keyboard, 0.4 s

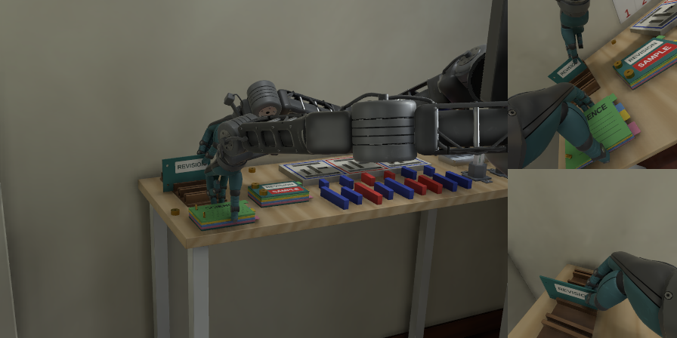R -116 462 1530, -46 87 -21, -43 -1 91, 0, tips 15 39 124, 24 52 125, 7 52 125, -10 40 59. L -54 513 1326, -2 100 0, 42 1 -91, 81, tips 15 2 125, 24 -94 126, 6 -94 126, -10 -43 56. Base. Camera 541, 0 30 95, 100 -2 0

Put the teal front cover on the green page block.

R> r54 ring 0 2 -3 L> r1 z7 thumb 0 12 -2 index 0 -6 0 middle 0 -10 0
